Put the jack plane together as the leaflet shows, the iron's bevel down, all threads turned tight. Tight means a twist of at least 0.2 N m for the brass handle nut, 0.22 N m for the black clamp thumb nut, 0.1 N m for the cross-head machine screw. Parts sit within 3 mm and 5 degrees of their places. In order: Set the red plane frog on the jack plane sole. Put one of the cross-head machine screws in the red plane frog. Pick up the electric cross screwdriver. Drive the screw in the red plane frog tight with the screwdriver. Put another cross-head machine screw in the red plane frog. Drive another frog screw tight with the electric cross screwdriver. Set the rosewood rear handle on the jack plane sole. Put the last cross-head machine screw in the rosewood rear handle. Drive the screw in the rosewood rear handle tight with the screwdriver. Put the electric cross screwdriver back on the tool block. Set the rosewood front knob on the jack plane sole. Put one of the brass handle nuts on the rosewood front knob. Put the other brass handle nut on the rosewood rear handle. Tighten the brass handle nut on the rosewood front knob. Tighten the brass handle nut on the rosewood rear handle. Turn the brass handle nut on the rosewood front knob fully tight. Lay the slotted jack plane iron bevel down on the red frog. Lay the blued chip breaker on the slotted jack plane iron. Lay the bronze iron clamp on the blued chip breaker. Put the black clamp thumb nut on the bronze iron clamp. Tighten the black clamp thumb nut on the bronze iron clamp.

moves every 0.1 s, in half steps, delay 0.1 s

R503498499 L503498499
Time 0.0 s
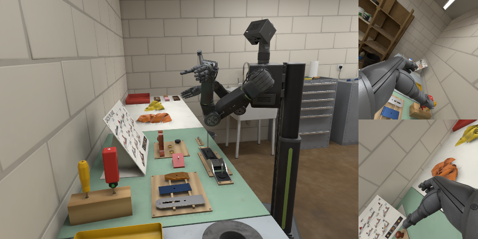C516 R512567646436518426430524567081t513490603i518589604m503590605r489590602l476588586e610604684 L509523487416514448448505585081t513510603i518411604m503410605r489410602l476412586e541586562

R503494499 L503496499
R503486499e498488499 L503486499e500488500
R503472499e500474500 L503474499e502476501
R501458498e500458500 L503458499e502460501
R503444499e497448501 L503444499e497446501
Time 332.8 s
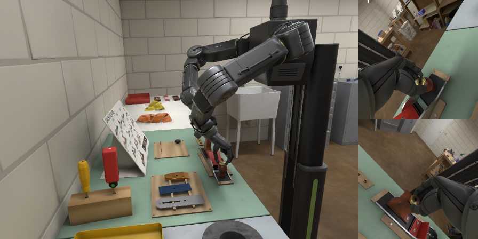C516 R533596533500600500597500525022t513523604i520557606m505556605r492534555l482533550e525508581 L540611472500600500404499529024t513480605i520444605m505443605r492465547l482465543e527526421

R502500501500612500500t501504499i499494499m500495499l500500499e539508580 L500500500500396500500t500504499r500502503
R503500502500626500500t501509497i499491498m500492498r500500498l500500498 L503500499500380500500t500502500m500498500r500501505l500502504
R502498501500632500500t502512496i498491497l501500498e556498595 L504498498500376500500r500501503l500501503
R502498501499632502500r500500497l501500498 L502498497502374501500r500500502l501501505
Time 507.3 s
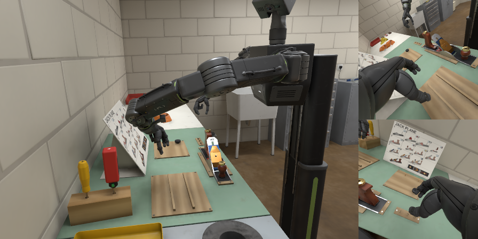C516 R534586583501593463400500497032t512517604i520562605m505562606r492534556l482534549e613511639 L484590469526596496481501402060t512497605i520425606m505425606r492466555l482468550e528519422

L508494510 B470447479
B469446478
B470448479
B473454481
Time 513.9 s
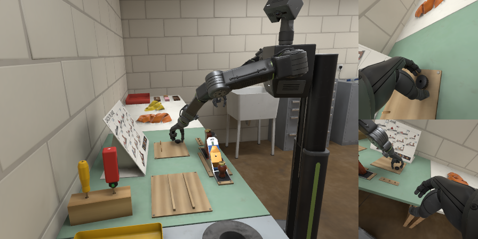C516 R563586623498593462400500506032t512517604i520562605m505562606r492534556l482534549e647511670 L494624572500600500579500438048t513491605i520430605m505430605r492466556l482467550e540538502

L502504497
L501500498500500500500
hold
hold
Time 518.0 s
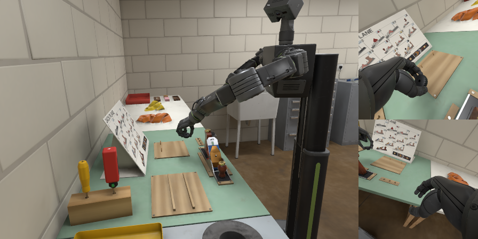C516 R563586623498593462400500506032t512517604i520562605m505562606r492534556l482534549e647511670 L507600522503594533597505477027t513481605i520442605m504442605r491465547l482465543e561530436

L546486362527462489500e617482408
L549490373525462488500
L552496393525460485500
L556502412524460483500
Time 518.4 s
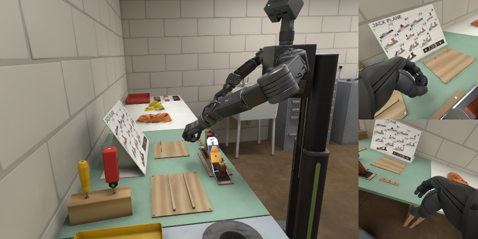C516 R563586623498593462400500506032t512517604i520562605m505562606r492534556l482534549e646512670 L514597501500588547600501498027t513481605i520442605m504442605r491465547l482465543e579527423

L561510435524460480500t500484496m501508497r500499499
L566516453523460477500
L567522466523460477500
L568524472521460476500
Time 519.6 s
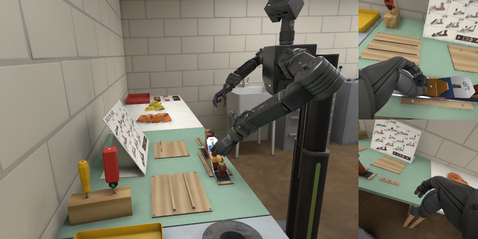C516 R563586623498593462400500506032t512517604i520562605m505562606r492534556l482534549e646512670 L538606487491571570582465545027t513481605i520442605m506442605r491464547l482465543e595525416

hold
L502500501
hold
hold
hold
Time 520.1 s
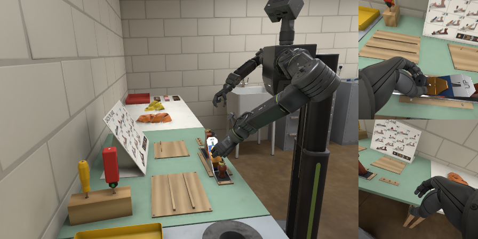C516 R563586623498593462400500506032t512517604i520562605m505562606r492534556l482534549e646512670 L538607488492571570582465545027t513481605i520442605m506442605r491464547l482465543e594525417

hold
hold
L502498501
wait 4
Lt502484496i498509498
hold
hold
hold
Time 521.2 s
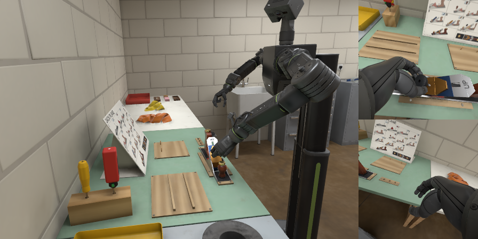C516 R563586623498593462400500506032t512517604i520562605m505562606r492534556l482534549e646512670 L538607488492571570582465545027t513482605i520442606m506442605r491464547l482465543e594525417

L502502501
L499504504
L500510510
L500514514501502498500
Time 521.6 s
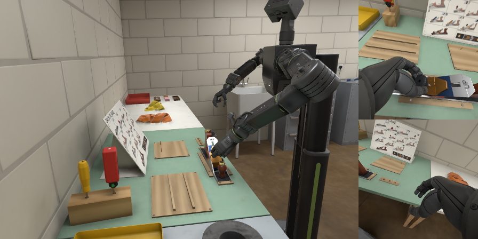C516 R563586623498593462400500506032t512517604i520562605m505562606r492534556l482534549e646512670 L538608488492571570582465545027t513482605i520442606m506442605r491464547l482465543e593526417

L500516517
L499516516
L500514514
L499512512
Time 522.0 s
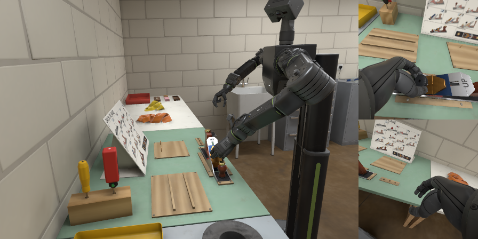C516 R563586623498593462400500506032t512517604i520562605m505562606r492534556l482534549e646512670 L538610491493571570582464544027t513482605i520442606m506442605r491464547l482465543e590528418

L500510510
L502508508
hold
L502504504
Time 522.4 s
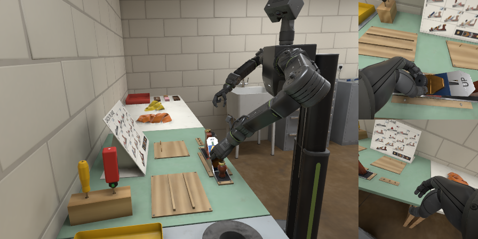C516 R563586623498593462400500506032t512517604i520562605m505562606r492534556l482534549e646512670 L538612493493571570582464545027t513481605i520442606m506442605r491464547l482465543e589530419

hold
hold
hold
hold
hold
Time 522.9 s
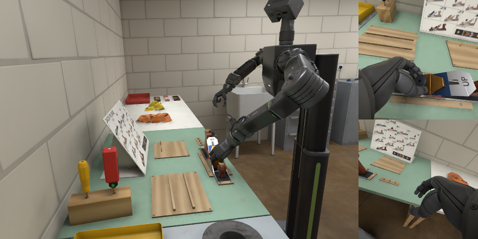C516 R563586623498593462400500506032t512517604i520562605m505562606r492534556l482534549e646512670 L537613493493571570582464545027t513481605i520442606m506442605r491464547l482465543e589530419

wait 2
L503498502501502503500
L503498502501504506500t500485497
L504498501500508510500
L504496501499514516500
L504496501496534538500t500486497i499508498m499507497
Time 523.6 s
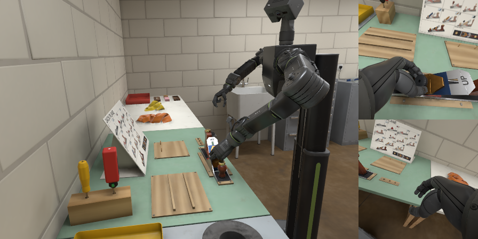C516 R563586622498593462400500506032t512517604i520562605m505562606r492534556l482534549e646512670 L538613493492570571585468542027t513481605i520442606m506442605r491464547l482465543e589530419

L504496501493554556500t500488497i499507498
L504498501493556556500t501489498m500506498
L507498500494544540500i500506499e519510496
L506498502496530527500t502487498m501507498e527518497
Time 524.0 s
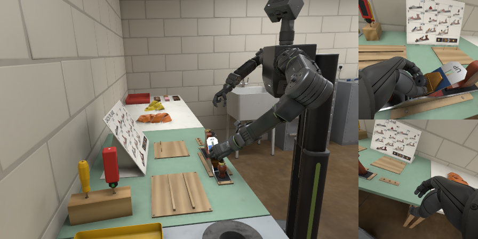C516 R563586623498593462400500506032t512517604i520562605m505562606r492534556l482534549e646512670 L537612493492570570598494518027t512482605i520442605m505441605r491464547l482465543e592531418

L505498503498522520500t501487497i499507498e537526496
L505498503498520520500t501488497e546536497
L504498505498520520500t501490498i499506499m500506498e557544498
L505498503498518520500t502491498
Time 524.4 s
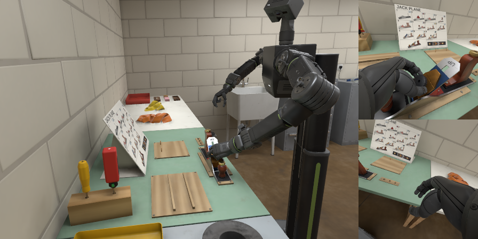C516 R563586622498593462400500506032t512517604i520562605m505562606r492534556l482534549e646512670 L538612493492570571600505505027t511481605i520442605m505441605r491464547l482465543e598536418

L504496505499518519500t503488497i499507498m500508497
L502496504499518519500i499507498m500509497
L502498501499522523500t504488497e653636557
L505500493495524528500t506485497e663658591
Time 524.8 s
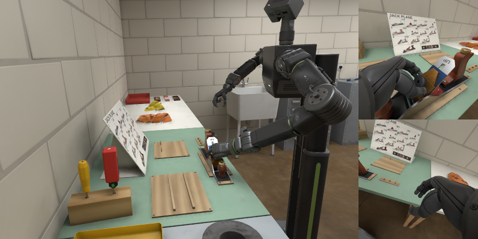C516 R563586622498593462400500506032t512517604i520562605m505562606r492534556l482534549e646512670 L537612494493570571599516494027t510483604i520445605m505442605r491464547l482465543e612548420

L507502490495528533500i499504499e635644603
L506502492495530535500t505484497e585610595
L503500495496536538500t502486497i499507498m500509497e542580577
L503500495496550551500
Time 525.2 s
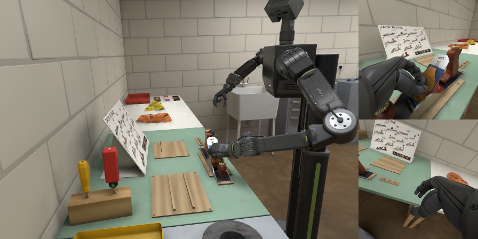C516 R563586623498593462400500506032t512517604i520562605m505562606r492534556l482534549e646512670 L538612493492571570592532477026t516480605i520442605m505441605r491464547l482465543e629568435

L502498497493566566500t498488497i499509498
L502498497493578578500
L502498497493584585500
L502498497493586588500t497488497e407514501
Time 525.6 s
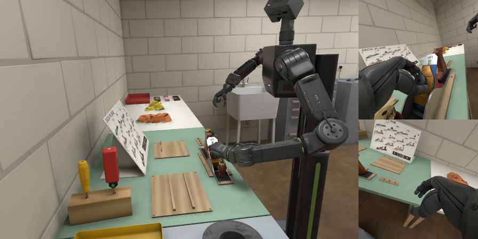C516 R563586623498593462400500506032t512517604i520562605m505562606r492534556l482534549e646512670 L538613493492571570559560445026t515480604i520442605m505441605r491464547l482465543e623577443

L501498498493586588500e391486476
L499498497490588588500e381460457
L499498497489588587500e374442450
L499498497489588587500e364414443
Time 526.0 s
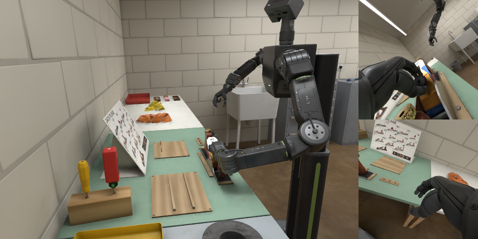C516 R563586622498593462400500506032t512517604i520562605m505562606r492534556l482534549e646512670 L538613494492570571494570429026t514482605i520444605m505442605r491464547l482465543e606573439

L499498497490586585500t498486497i499506499e359390444
L499498494490586585500e361378455
L500498493490584585500t496484497i499504499m500505498e376384473
L500498493489584587500e400400487
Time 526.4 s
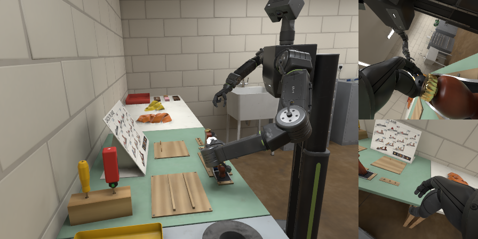C516 R563586622498593463400500506032t512517604i520562605m505562606r492534556l482534549e646512670 L538613494492570571433549444026t515483605i520444606m505443605r491464547l482465543e585557431

L499498494487586586500e423416496
L498496496487586586500e441426498
L499496497489586587500t494487497i499507498e453430497
L501496498489586587500
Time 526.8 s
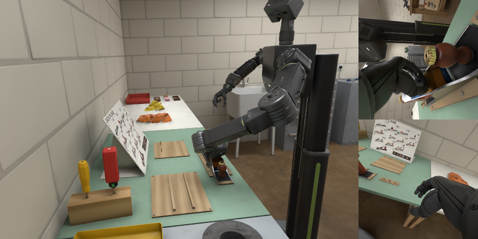C516 R563586623498593462400500506032t512517604i520562605m505562606r492534556l482534549e646512670 L538613493492570571402506482027t515481605i520442606m505441605r491464547l482465543e574544431

L501496498488584584500t494489497
L501494498491564562500
L500494500496538538500i499506498
Lt497488497i499507498m500508497
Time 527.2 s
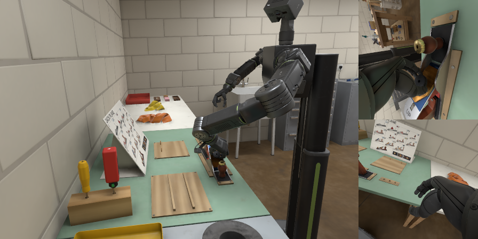C516 R563586623498593462400500506032t512517604i520562605m505562606r492534556l482534549e647511670 L538613493492570570407470520027t513481605i520442605m505441605r491464547l482465543e572539430

Lt496487497m500509497
L503496499i499508498
hold
L503496499499502502500t498493498i499505499m500506498
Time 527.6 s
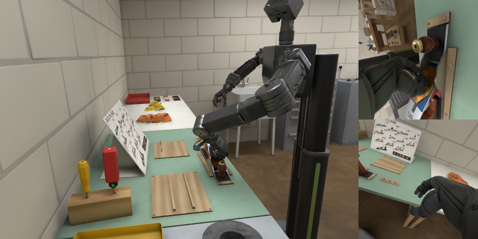C516 R563586623498593462400500506032t512517604i520562605m505562606r492534556l482534549e647511670 L537613493492570571408467522027t513481605i520442605m506440605r491464547l482465543e572539430

L503496499499504504500t500499500i500501500m500501500
L503496499498506506500t500501500i500499500m500499500
L503496499498506506500t500502500i500498500m500498500
L503498499501492491500t500502500i500498500m500498500
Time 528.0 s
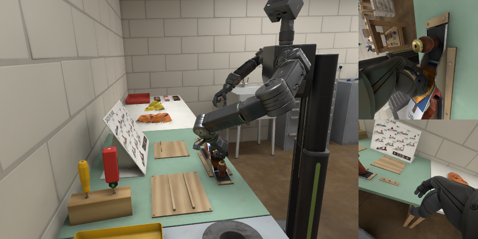C516 R563586623498593462400500506032t512517604i520562605m505562606r492534556l482534549e646511670 L538613493492571570410465525030t513482605i521440606m506439606r491464547l482465543e572539429

L503498499503464463500t500503500i500498500m500498500
L501500498507438437500t500505500i499495500m500496500r500500501l500500501
L501500498508420421500t499504500r500502505l500502504
L500500500510414415500r500501504l500501503
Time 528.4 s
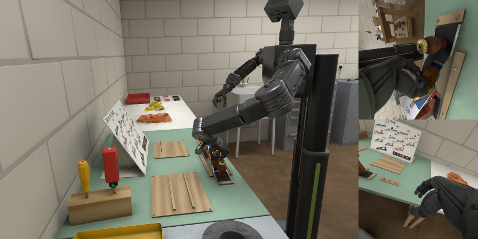C516 R563586623498593462400500506032t512517604i520562605m505562606r492534556l482534549e646512670 L538613493492571570401490499039t513487605i520436606m506435606r491464548l482465544e572541431

L503500499511412413500r500501506l501502505
L503500499511412413500r500501504
L503500499511412413500r500501504l501501503e523514491
L501500498511412413500
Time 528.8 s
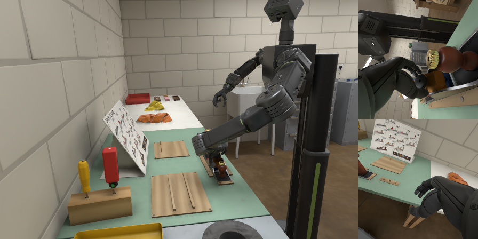C516 R563586623498593462400500506032t512517604i520562605m505562606r492534556l482534549e646511670 L538613493492571570419537454040t513487605i520434606m506434606r492466554l482467549e575545430

L501498498510412415500
L501498498510412415500
L504498498511412413500
L504500498511412413500
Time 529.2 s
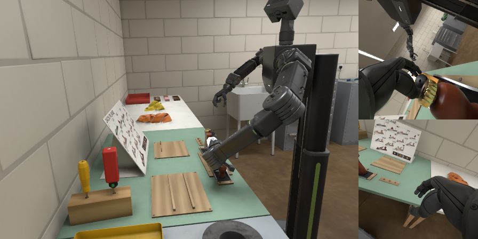C516 R563586623498593462400500506032t512517604i520562605m505562606r492534556l482534549e646512670 L538612493492571570474567430041t513487605i520434606m506434606r492466555l482467550e581545427

L504500498511412413500
L504500501510412412500
L504500501510412412500
L504498501510412412500
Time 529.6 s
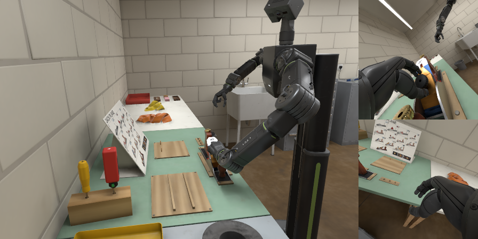C516 R563586623498593462400500506032t512517604i520562605m505562606r492534556l482534549e646512670 L537612493492570571541567438041t513488605i520434606m506434606r492466555l482467550e588542422

L503498499510412412500
L506498499509416416500
L504500501507422422500
L508500503508430428500
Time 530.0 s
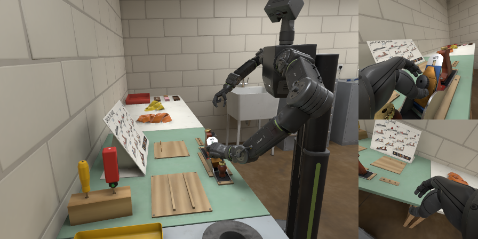C516 R563586623498593462400500506032t512517604i520562605m505562606r492534556l482534549e646512670 L537612493491570571588538473041t513488605i520434606m506434606r492466555l482467550e594537419

L508500503508436432500
L508498503508438435500
L508498503508440440500t500498500i500502500m500503500
L506500502505452450500t500495500i500506500m500506500
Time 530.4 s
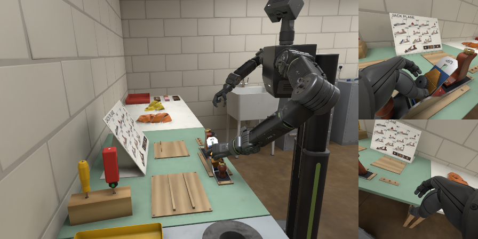C516 R563586623498593462400500506032t512517604i520562605m505562606r492534556l482534549e646512670 L537612493491570571600504508040t513487605i520435606m506435606r492466555l482467550e596534418

L507502500503466463500t500494500
Lt500495500i500506500m500506500
Lt500495500i500504500
L503498499499512512500t500497499i500502499m500503499
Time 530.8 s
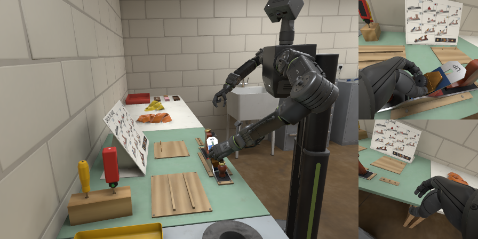C516 R563586623498593462400500506032t512517604i520562605m505562606r492534556l482534549e646512670 L538612493492570571597489523030t513482605i520441606m506440606r492466555l482467550e595533418

L502498501496534534500t501492498i499504499m499505498r500500499l500499499e503502499
L503498499494550551500t501487497i499506498m499507497r500500497l500500498
L503500499492560560500l501500498
L504502498491562562500t499485497i500506499m500507498l501500498
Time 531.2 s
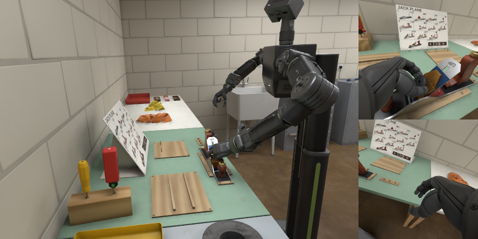C516 R563586623498593462400500506032t512517604i520562605m505562606r492534556l482534549e646512670 L537612493491570570599511502027t514482605i519443605m505442605r492466553l482467548e595535418

L504502498492566565500r500500498l501499498
L504500498490574571500m500505498r500500498l500500498
L503502499490582578500t498486497r500500498l500500498
L503502499489588582500t497486496r500500498l500500498e462528520
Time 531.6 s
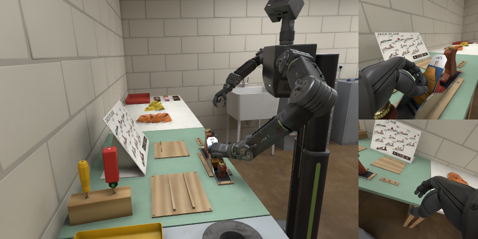C516 R564586623498593462400500506032t512517604i520562605m505562606r492534556l482534549e646512670 L538612493490571570582546465027t515482605i520443605m505442605r492466551l482467546e594538419

L504502498490590585500
L502502497490592585500r500499498l500499498
L501502498489592587500
L501502498489590587500
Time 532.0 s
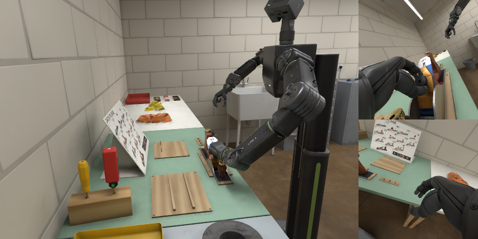C516 R563586623498593462400500506032t512517604i520562605m505562606r492534556l482534549e646512670 L538612493492570570527570434027t514481604i520443605m505441605r492466549l482466544e587543423

L499500497490590588500
L498500499490590588500t497487497m501507499r500499499l500499499e444510532
L498500499490590588500
L498498499489590590500
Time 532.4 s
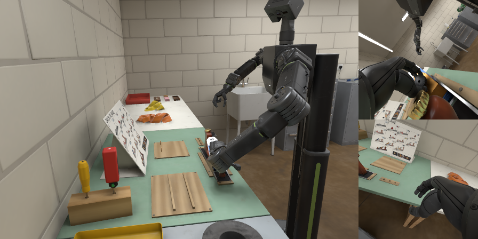C516 R563586623498593462400500506032t512517604i520562605m505562606r492534556l482534549e646512670 L538613493492570571460563433027t513481604i520443605m506441606r492465548l482465543e579545428

L497498501489590590500
L497498501489590590500
L497498501490590588500
L499496502490590588500
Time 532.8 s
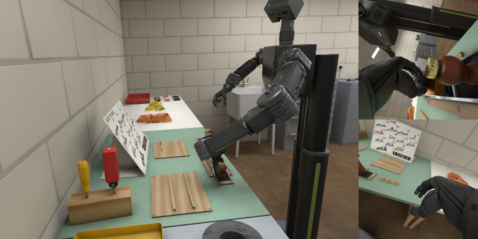C516 R563586623498593462400500506032t512517604i520562605m505562606r492534556l482534549e646512670 L538613493492571570411527463027t512481604i520443605m506441606r492465547l482465542e573544431

L499496502490590588500
L498496503489590590500
L498496503492580582500
L501496503495556557500
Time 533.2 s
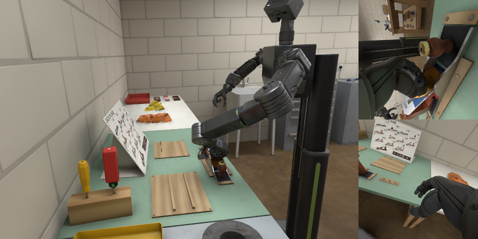C516 R563586623498593462400500506032t512517604i520562605m505562606r492534556l482534549e646512670 L538613493492571570402480509027t512481604i520443605m506441606r492465547l482465542e572540430

hold
L501496503499512512500
hold
Lt500487497m499508497r499499499
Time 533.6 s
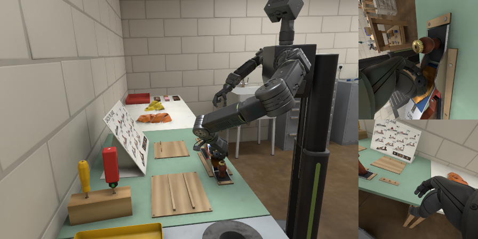C516 R563586623498593462400500506032t512517604i520562605m505562606r492534556l482534549e646512670 L538613493492571570408468522027t512481604i520443605m506441606r492465547l482465542e572539430

Lt500488497m499507497
L502496504499502504500t500495499i499502499m500503499r500499500
L501496503500506507500t499500500i500499500m501500500r501501501
L501496503500506507500t499501500m500499500
L502498501t499502500i500499500m500499500
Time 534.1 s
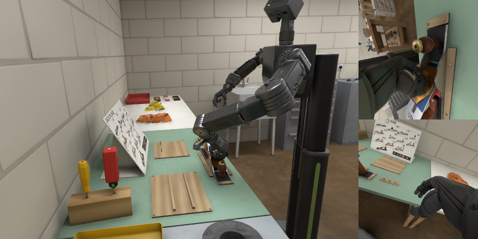C516 R563586623498593462400500506032t512517604i520562605m505562606r492534556l482534549e646512670 L537613493492571570409465524029t513482604i521441605m506439606r492465548l482465542e572538429

L502498501502484482500t499503500i500499500m500498500e495500504
L502500501505456455500t500504500i500497500m500497500
L503500499509432431500t500504500i499493500m500495500r500501502l500501503
L503500499510418419500i499493499r499501505
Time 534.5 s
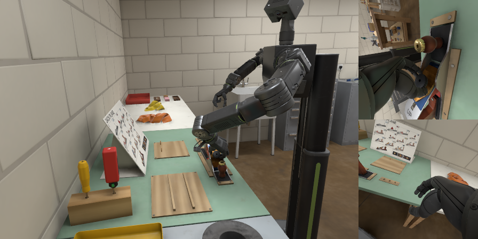C516 R563586623498593462400500506032t512517604i520562605m505562606r492534556l482534549e646512670 L537613493492571570402482508037t512485604i521437606m506436606r492465548l482465543e571540431

L503500499510414415500i499496499m499498499l500502505
L503500499510412412500i500499500l500501502
L503500499510412412500i500501500r500500502l500500501
L501498498511412413500r500500502l501500501
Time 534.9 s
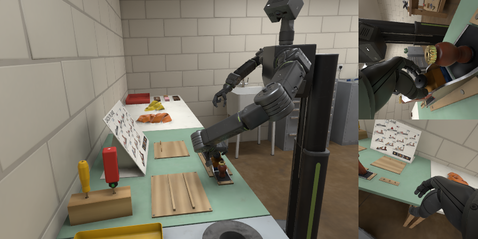C516 R563586623498593462400500506032t512517604i520562605m505562606r492534556l482534549e647512670 L538613493492571570413529461041t512487604i520433605m505434605r491466553l481467547e573544431

L501500498511412413500i500501500
L502500497511412413500r500500502
L504500498511412413500l500500501
L504498498510412415500l500500501
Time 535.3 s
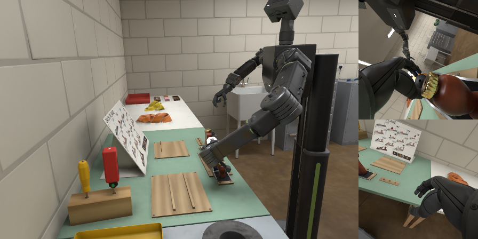C516 R563586623498593462400500506032t512517604i520562605m505562606r492534556l482534549e646512670 L538613493493571571463564432041t512487604i520434605m505434605r492466555l482467548e579546428

L503498499509412414500l500500501
L503500499510412412500l500500501
L504500501510412412500l500500501
L504500501511412413500e541466472
